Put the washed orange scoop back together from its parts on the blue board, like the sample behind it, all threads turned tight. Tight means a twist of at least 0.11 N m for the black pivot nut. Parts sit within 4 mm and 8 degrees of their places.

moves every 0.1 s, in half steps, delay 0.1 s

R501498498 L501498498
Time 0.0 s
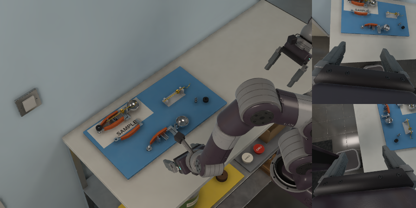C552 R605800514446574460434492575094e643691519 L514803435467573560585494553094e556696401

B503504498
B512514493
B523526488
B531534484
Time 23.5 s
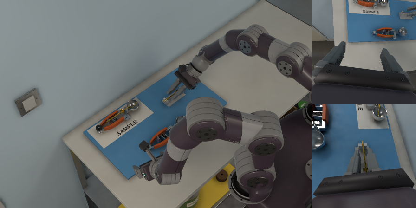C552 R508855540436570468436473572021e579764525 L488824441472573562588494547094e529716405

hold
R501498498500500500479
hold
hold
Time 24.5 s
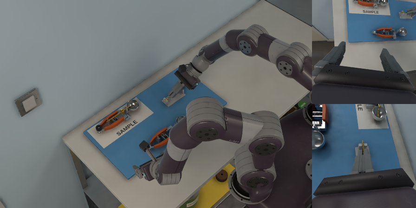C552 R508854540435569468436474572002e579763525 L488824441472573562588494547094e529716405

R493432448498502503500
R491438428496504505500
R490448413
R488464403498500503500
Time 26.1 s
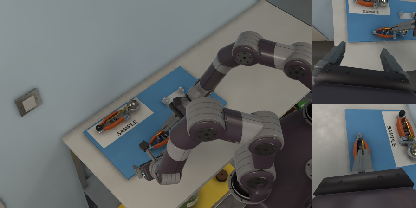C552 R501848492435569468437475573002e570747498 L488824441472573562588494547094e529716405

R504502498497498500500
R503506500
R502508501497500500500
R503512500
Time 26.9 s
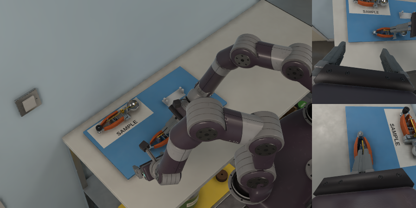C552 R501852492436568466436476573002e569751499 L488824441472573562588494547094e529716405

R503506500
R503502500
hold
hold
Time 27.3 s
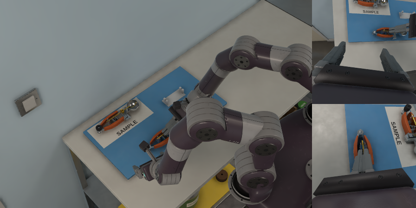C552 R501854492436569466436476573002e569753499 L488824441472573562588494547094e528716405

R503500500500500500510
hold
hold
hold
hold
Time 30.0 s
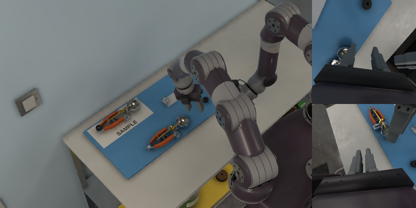C552 R555839497432565466455501589012e597732514 L536844518526597496589475462042e539742472

L540510588503512535500
L539506585508510532500
L532502572510506523500
L524500553510504516500
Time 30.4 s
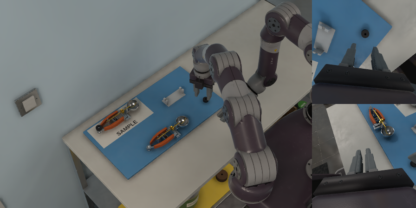C552 R555839497432565465455501589012e597732514 L544846533505600496589494455042e550749479

L513498528
hold
hold
hold
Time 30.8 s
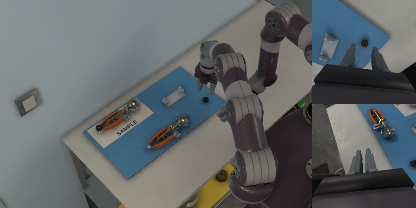C552 R555839497432565465455501589012e597732514 L546847539500600500589500454042e554752481

hold
hold
L499498494
hold
hold
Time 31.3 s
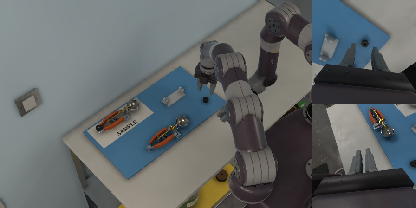C552 R555839497432565465455501589012e597732514 L546847538500600500589500454042e554752481

hold
L501516496
L501534493
L502546491498502499500
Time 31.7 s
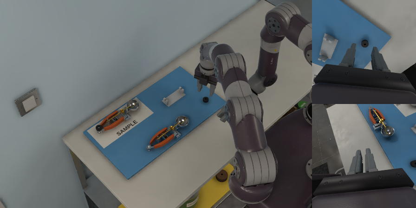C552 R555839497432565465455501589012e597732514 L546849538500600500589500454042e554753481

L503544493
L502538494
L501528496
L501514496
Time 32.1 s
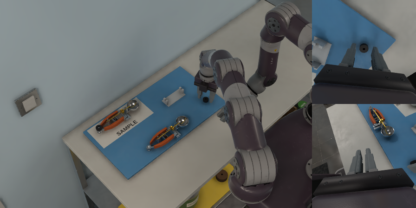C552 R555839497432565465455501589012e597732514 L546858537501600499588499453042e554759482

hold
L500498497
hold
L500498497500500500476
hold
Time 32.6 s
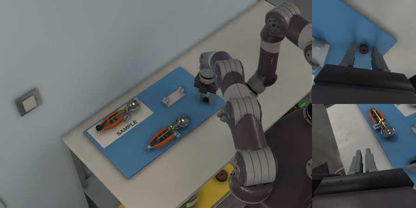C552 R555839497432565465455501589012e597732514 L546859537501600499588499453042e554761482

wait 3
L500498497500500500494
hold
hold
R500498497500500500540 L492484488500498500500
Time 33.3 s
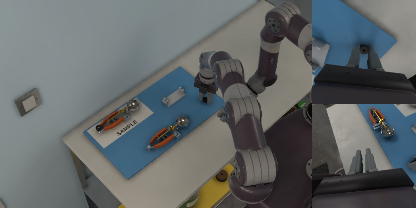C552 R555839497432565465455501589012e597732514 L546859537501600499588499453023e554761482

R500498497500500500540 L480468477498494499500
R500498497500500500540 L461460456498490499500
R498500499500500500524 L442460438496484499500
R485504503503500500500 L431466427496480499500
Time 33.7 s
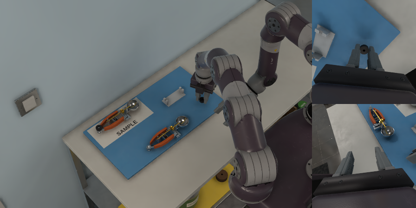C552 R555839497432565465455501589072e597732514 L539852529502600498592498460023e549750479

R470506509503498500500 L428472424496480499500
R448510517502496501500 L427476421496478499500
R432512528 L426480420496476499500
R421512532502498501500 L423484420497476500500
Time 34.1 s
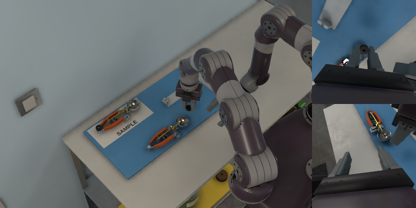C552 R545841501433565464453500589072e591735514 L523848514503600497597496475023e539740471

R417512533 L423488420499476502500
R419514530503502500500 L426492420499474502500
R425514527502504501500 L426494420499472502500
R441514519500506500500 L426498420500472503500
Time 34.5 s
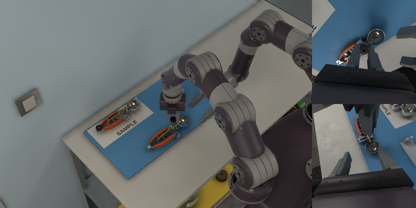C552 R530844507433565465454500589072e585740514 L510846500503600497600496491023e532736464

R459514513 L424502422502472504500
R478508505 L428508424502472504500
R494502501500502500500 L431514429502474504500
L447520442500480503500
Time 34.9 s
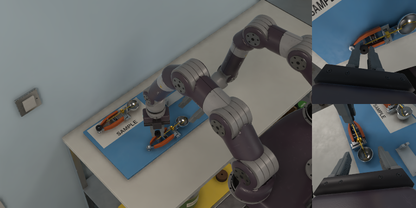C552 R522847509432565466456500590072e581744513 L492848483502600500599498513023e520734453

L464522458499486502500
L483516479
R502498501 L495506493
hold
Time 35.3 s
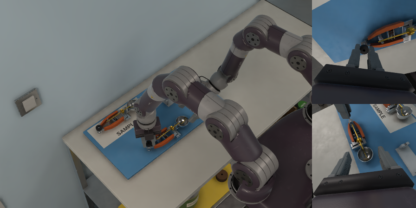C552 R522847509432565466456500590072e581744513 L487851478502600499598498519023e516737451

hold
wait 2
L503498500
L504498501
hold
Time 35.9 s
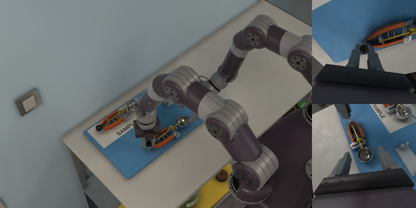C552 R522847510432565466456500590072e581744513 L487851478501600499598499519023e516737451

hold
hold
R492512494
R483526486
R484534488498498499500
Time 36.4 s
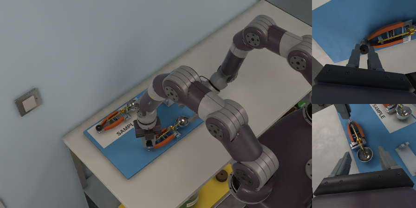C552 R521849509432565466456500590072e579747513 L488851478501600499598499519023e516737451

R491532493
R497530498500500500500
R501524498
R504512498
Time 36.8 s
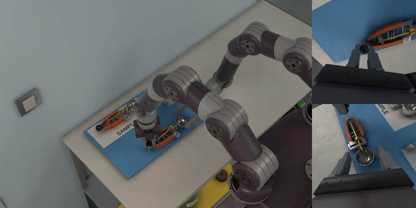C552 R518856508433565465455501589072e577753513 L487851478501600499598499519023e516737451

hold
hold
hold
R501500498500500500474
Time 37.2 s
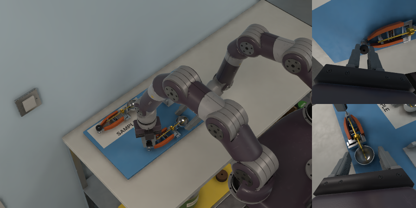C552 R519857507433565465455501589072e577754513 L488851478501600499598499519023e516737451

hold
hold
hold
hold
R503498500500500500494
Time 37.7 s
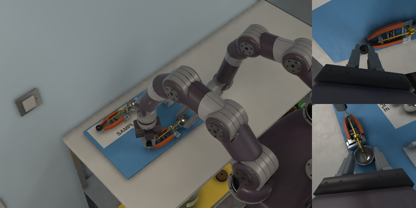C552 R518857507433565465455501589051e577754513 L487851478501600499598499519023e516737451

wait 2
L502498501502498501500
L502500501
L502502501
L502506501502500501500
L502508501
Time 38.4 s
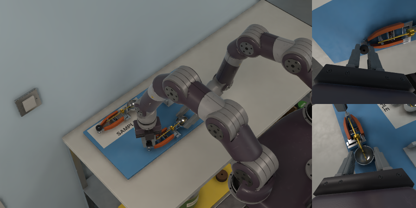C552 R518857507433565465455501589051e577754513 L487852478501600500598499520023e516737451

L503508500
L503508500
L501508498
L501508498
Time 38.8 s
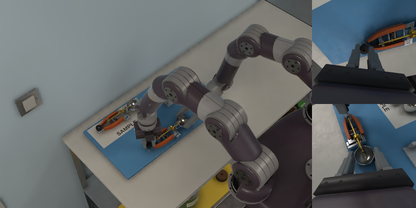C552 R518857507433565465455501589051e577754513 L487854478501600501598499520023e515739451

hold
L503500500
hold
hold
L501500498499546502500
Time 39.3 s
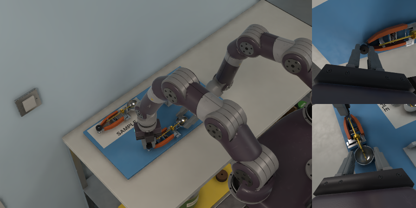C552 R518857507433565465455501589051e577754513 L487855478501600501598499520023e515740452

L501500498499592502500
L501500498499612502500
L501500498499614502500
L500500500499616502500
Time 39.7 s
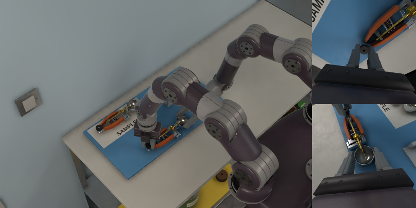C552 R519857507433565466455501589051e577754513 L487855478501600500591500459023e515740452

L502500501499614502500
L502500501499614502500
L502500501499616502500
L502500501499616502500
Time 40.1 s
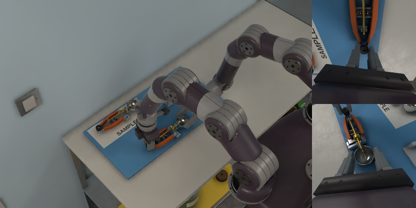C552 R519857507433565466455501589051e577754513 L487855478500600500532500405023e515740452

L502500501499616502500
L502500501499614502500
L502500501497614500500
L502500501497614500500
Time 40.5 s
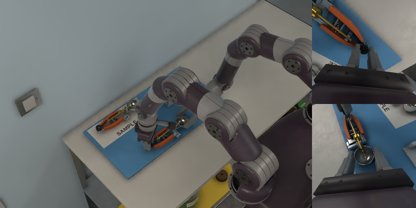C552 R519857507433565466455501589051e577754513 L487855479500600500460500408023e515740452

L504500501499616502500
L504500501499614502500
L504500501499614502500
L504500501499614502500
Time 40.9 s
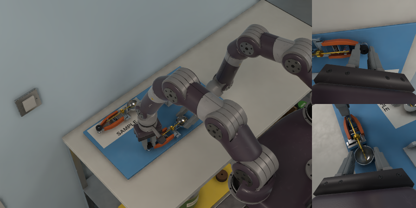C552 R519857507433565466455501590051e577754513 L487855479500600500403500477023e515740452

L504500501499616502500
L504500501499614502500
L503500500500614503500
L503500500500614503500
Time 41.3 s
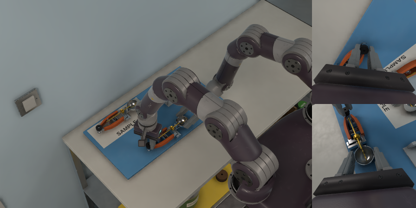C552 R519857507433565466455501589051e577754513 L487855479500600500417500556023e515740452

L504500498499616502500
L504500498499614502500
L504500498499614502500
L504500498499616502500
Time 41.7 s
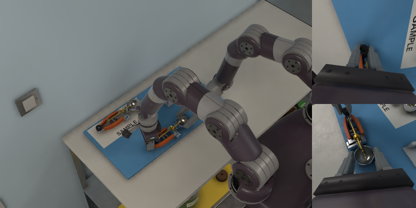C552 R519857507433565466455501589051e577754513 L487855479499600501486499599023e516740452

L504500498499608502500
L503500500500568500500
L503500500498526499500
Le494496508
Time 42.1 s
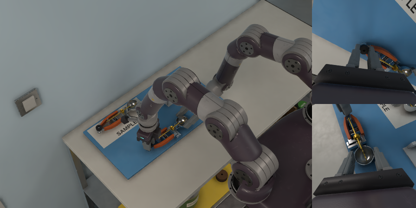C552 R519857507433565466455501589051e577754513 L487855478499600501545499589023e515740451

hold
hold
hold
L503500500500498500510
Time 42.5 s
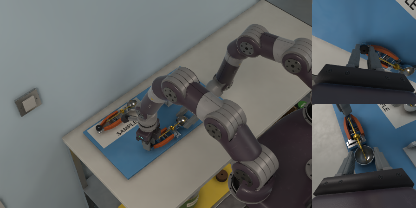C552 R519857507433565466455501589051e577754513 L487855478500600501547499588023e515739452

hold
hold
hold
L501496498500492500500
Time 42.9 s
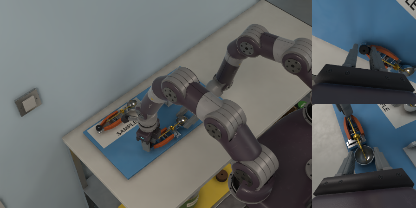C552 R519857507433565465455501589051e577754513 L488856479500600501546499589033e515740452

L501496498500456500500
L503498500502414501500
L503498500502392501500
L503498500501390498500
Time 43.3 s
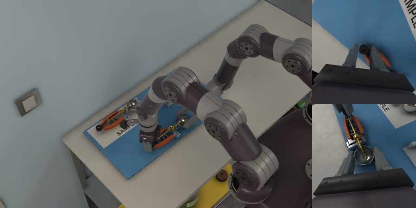C552 R519857507433565465455501589051e577754513 L488856479499600501507499600033e515739452

L502498501501390498500
L502498501500388500500
L501498498500388500500
L501498498501390498500
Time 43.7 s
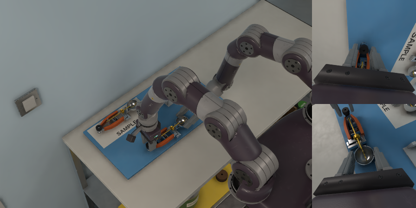C552 R519857507433565465455501589051e577754513 L487855479499600500426499567033e515740452

L501498498503390500500
L503498500500388500500
L503498500500390500500
L500498500501390498500
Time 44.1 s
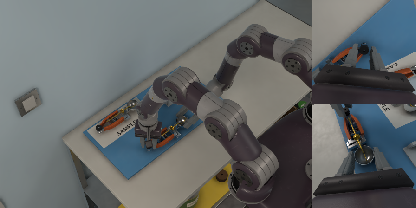C552 R519857507433565466455501589051e577754513 L487855479499600500400499503033e515740452

L501498498503390500500
L501498498502388501500
L503498500500390500500
L503498500501388498500
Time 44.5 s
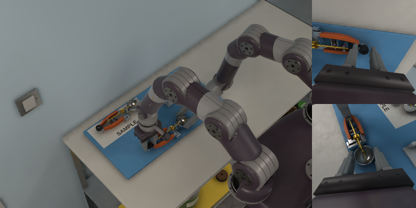C552 R519857507433565466455501589051e577754513 L487855479499600499436499423033e515740452

L501498498503390500500
L501498498503390500500
L501498498501390498500
L501498498501388498500
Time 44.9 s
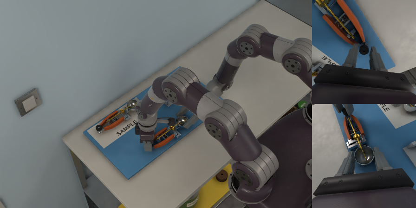C552 R519857507433565465455501589051e577754513 L487856479500600500511500401033e515740452

L503498500500388500500
L503498500502388501500
L503498500502390501500
L503498500503390500500
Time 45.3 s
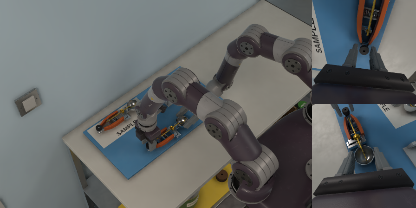C552 R519857507433565465455501589051e577754513 L487856479500600500579500439033e515740452

L503498500501390498500
L501498498501396498500
L501498498500434500500
hold
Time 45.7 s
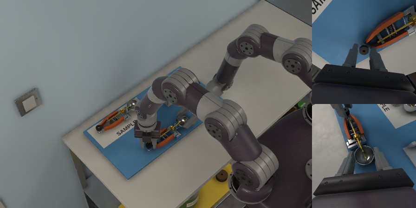C552 R519857507433565465455501589051e577754513 L487856479501600500600499503033e515740452

hold
hold
L503498500500500500485
hold
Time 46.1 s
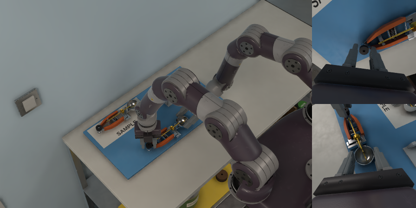C552 R519857507433565465455501589051e577754513 L487856479501600500600499504033e515740452

hold
hold
L503498500500524500494
L503498500500566500500
L503498500499598502500
